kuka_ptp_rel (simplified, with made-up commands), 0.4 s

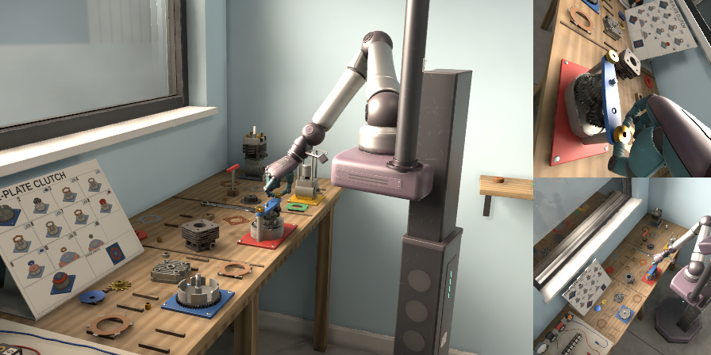R joints 60 61 45 128 147 3 105, 413 12 105, 23 -7 -97, 36 93 2, 12, tips 18 27 106, 17 65 108, 6 45 63, -10 43 56, -22 41 51. Torso joints 815. Base. Camera -512 1399 618, 55 -79 -26, -82 -57 1

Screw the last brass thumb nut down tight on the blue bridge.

GRIP(23.0)
SET_thumb({thumb_x -1.8, thumb_y -9.0, thumb_z 0.2})
SET_index({index_x -1.1, index_y 9.0, index_z 0.1})
SET_middle({middle_x 0.0, middle_y -0.6, middle_z 5.7})
SET_ring({ring_x 0.2, ring_y -1.3, ring_z 2.2})
SET_little({little_x -0.4, little_y -1.0, little_z 1.0})
